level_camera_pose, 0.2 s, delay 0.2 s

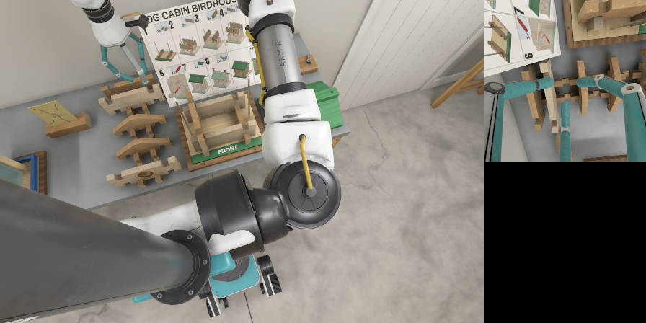R -326 599 510, 1 100 -2, -34 -1 -94, 40, tips 0 -26 199, 23 13 199, -22 13 199. Base. Camera 792, -3 93 36, 100 3 0
R419650377501600498466499406040t500500500i500500500m500500500 B500500500

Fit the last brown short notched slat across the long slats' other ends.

R398665391500600500518500402040t500499500
